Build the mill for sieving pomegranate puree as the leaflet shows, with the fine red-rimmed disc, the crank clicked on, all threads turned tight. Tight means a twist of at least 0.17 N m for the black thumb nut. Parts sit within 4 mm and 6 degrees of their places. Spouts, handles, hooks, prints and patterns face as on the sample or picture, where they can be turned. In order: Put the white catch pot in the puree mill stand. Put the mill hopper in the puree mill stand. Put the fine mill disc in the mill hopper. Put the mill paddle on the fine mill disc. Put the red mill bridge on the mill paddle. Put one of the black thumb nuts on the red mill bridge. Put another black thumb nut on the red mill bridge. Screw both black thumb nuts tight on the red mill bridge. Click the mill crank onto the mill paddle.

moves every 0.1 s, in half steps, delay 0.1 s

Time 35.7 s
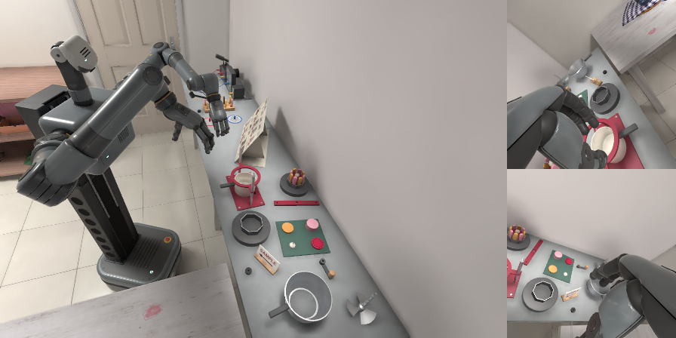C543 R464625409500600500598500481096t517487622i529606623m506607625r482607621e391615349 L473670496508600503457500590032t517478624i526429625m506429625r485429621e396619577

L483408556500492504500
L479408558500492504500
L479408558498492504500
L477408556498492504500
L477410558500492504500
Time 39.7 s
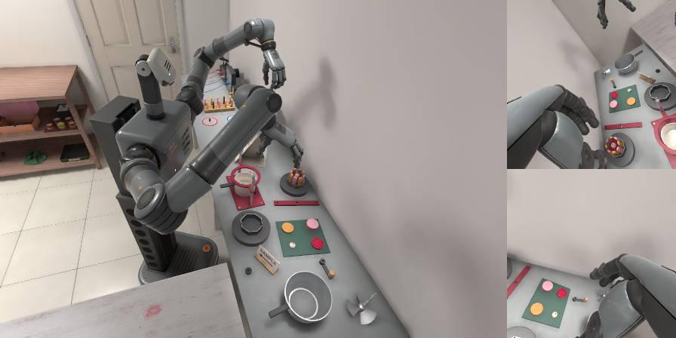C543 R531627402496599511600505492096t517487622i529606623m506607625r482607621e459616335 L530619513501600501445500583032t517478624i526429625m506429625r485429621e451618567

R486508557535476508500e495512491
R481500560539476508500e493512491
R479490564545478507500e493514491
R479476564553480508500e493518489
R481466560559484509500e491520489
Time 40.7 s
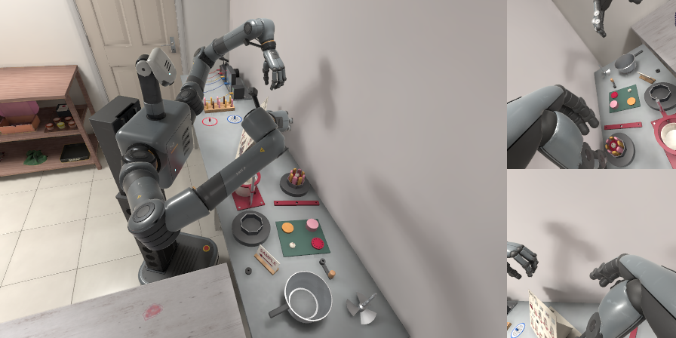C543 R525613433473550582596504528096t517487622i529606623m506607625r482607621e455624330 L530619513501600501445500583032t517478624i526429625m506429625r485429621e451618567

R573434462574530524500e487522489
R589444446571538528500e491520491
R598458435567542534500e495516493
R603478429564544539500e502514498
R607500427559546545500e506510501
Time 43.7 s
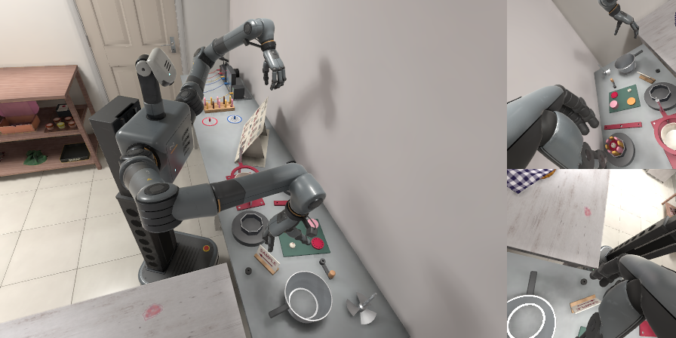C543 R542672349542591495410542510096t517487622i529606623m506607625r482607621e459615335 L530619513501600501444500583032t517478624i526429625m506429625r485429621e451618567

R502518496t500501500i500499500m500499500r500499500
R503540490t500506502i499494501m500493500r501493500
R504568482t500511502i499489501m500488500r501488500
R506588479t500514501i499486501m500488500r501488500
R507596475t500513500i499488500m500488500r501488500e510526497
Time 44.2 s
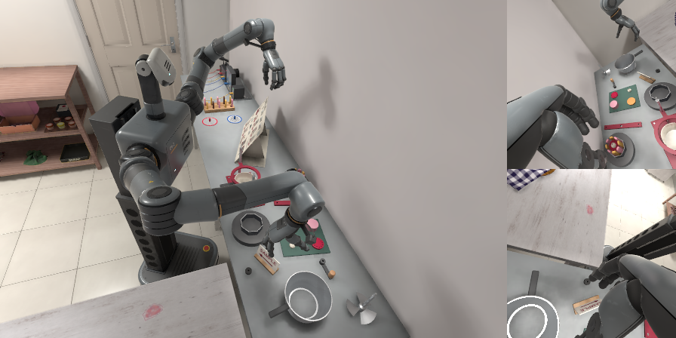C543 R542680347542591495410542510091t517493623i528599625m506600625r483600621e460618334 L530619513501600500445500583032t517478624i526429625m506429625r485429621e451618567

R505594474t500509499i499488500m500488500r501488500
R505594476t500510500i499489500m500488500r501488500
R504596478t500513500i499488500m500488500r501488500
R507592477t500513500i499488500m500488500r501488500
R504588478t500510500i499488500m500488500r501488500e519534506
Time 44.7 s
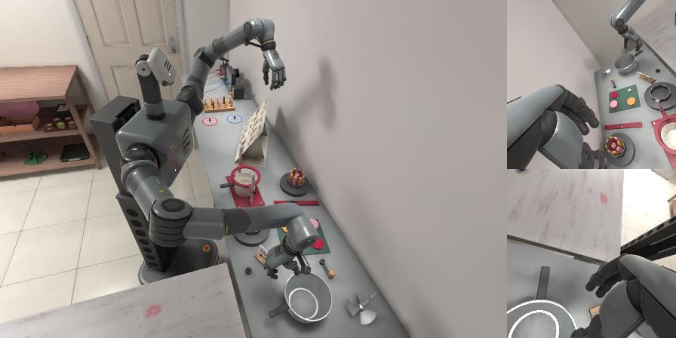C543 R544707340541591495410542510052t517512624i527579625m506581625r484581621e464628334 L530619513501600501444500583032t517478624i526429625m506429625r485429621e451618567

R502568486t500509500i499495500m500490500r500495500
R500542496t500507500i500495500m500495500r500495500
R498520500t500503500m500497500r500497500
Rt500499500i500499500m500499500
Rt500506499i500495499m500497499
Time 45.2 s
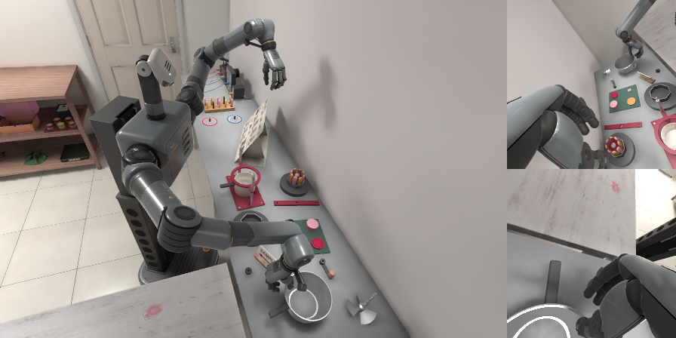C543 R544723337542591495410542510027t517525624i525568625m506568625r485569621e467634335 L530619513501600501444500583032t517478624i526429625m506429625r485429621e451618567

Rt500502500i500499500m500499500
R502500500t500505499i500497499m500498499
R502506500498500502500t500499500i500502500m500501500
R504512500
R506520499
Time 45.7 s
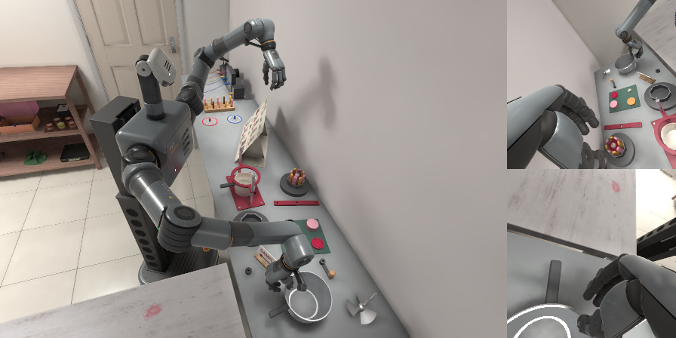C543 R545724337541591495410542510021t517528623i525565624m506566624r486568621e467634335 L530619513501600501445500583032t517478624i526429625m506429625r485429621e451618567

R508526499500502500500
R508528497
R508530499500500500500
R510530499
R510528499
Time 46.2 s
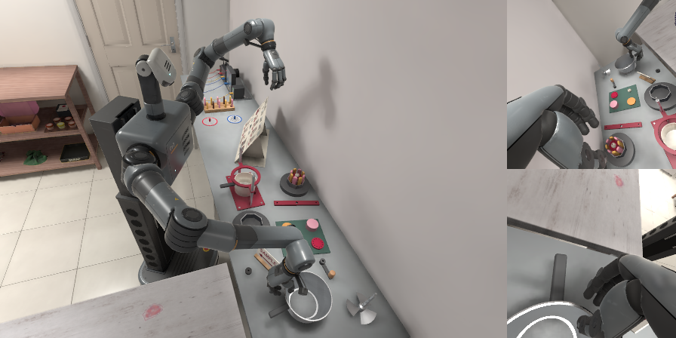C543 R547731337541591494409541511024t517527623i525567624m506567624r486568621e471639337 L530619513501600501445500583032t517478624i526429625m506429625r485429621e451618567

R506522499
R504514500
R502506498
hold
R500500500
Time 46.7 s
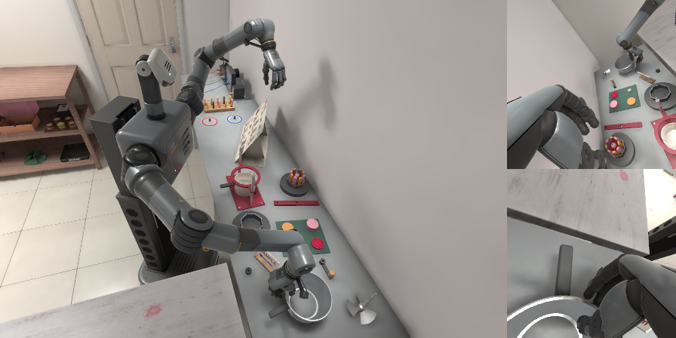C543 R548736336541591494409541510024t517527623i525567624m506567624r486568621e473643339 L530619513501600501444500583032t517478624i526429625m506429625r485429621e451618567

Rt500502500i500498500m500498500r500497500
Rt500504500i500496500m500496500r500495500
Rr500495500
Rt500503500i500496500m500496500r500494500
Rt500503500i500496500m500496500r500494500
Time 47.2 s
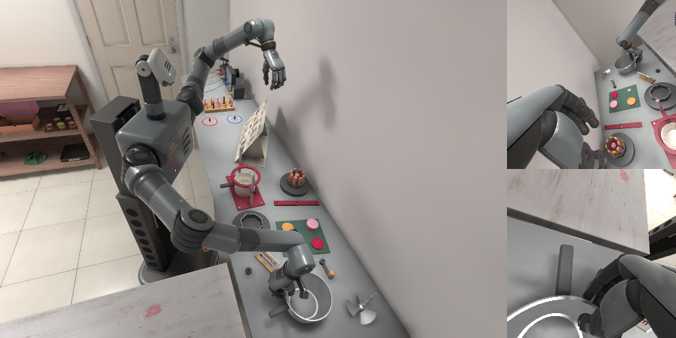C543 R548736336541591494409541510017t517530623i525563624m506563624r486563621e473643339 L530619513501600501444500583032t517478624i526429625m506429625r485429621e451618567

Rt500503500i500496500m500496500r501494500
Rt500503500i500496500m500496500r501494500
Rt500503500i500496500m500496500r501494500
Rt500503500i500495500m500496500
Rt499503500i500495500m500496500
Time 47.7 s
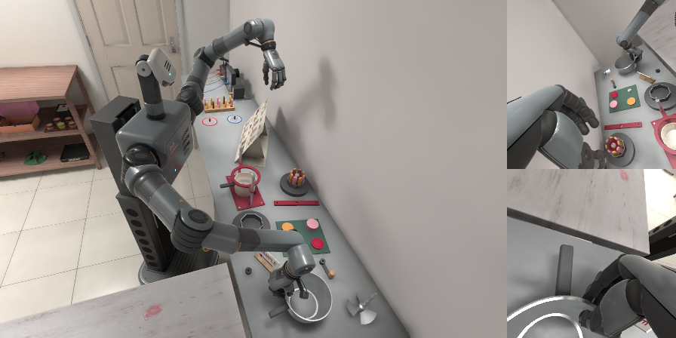C543 R548736336541591494409541510006t517534623i524557625m506557624r487553621e473643339 L530619513501600501445500583032t517478624i526429625m506429625r485429621e451618567

Rt499504500i500495500m500496500
Rt500504500m500496500
Rt501507498i500496498m500498499r500497500
Rt503522491i499488494m500495496
Rt505534482i498481490m500491494
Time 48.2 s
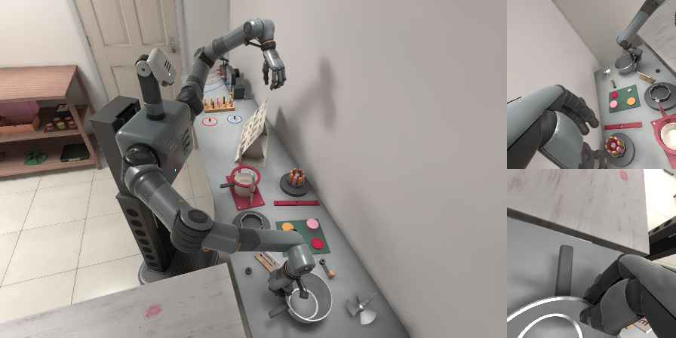C543 R548736336541591494410541510000t517537624i524553624m506554625r487551621e473643339 L530619513501600501445500583032t517478624i526429625m506429625r485429621e451618567

Rt506536480i498479489m500489494r500494497
Rt506536480i498478489m500488494r501492496
R498494500t506535480
R500488500r500494497
R500474500
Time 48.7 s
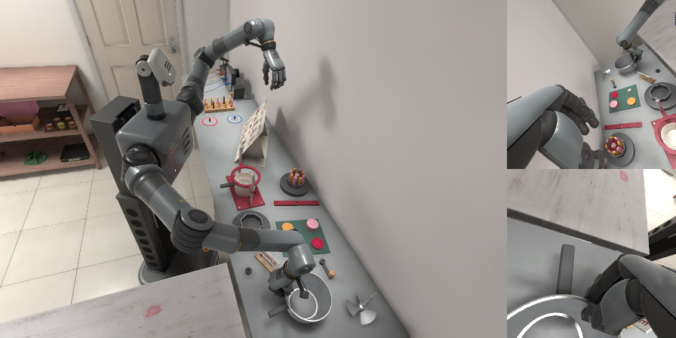C543 R548735336540591494409541510000t516539623i524552624m506554624r487549621e473643339 L530619513501600501444500583032t517478624i526429625m506429625r485429621e451618567

R500462502e492474495
R500452502e494470495
R500452502
R500462500
R498474500t507536479i498478488r500497499
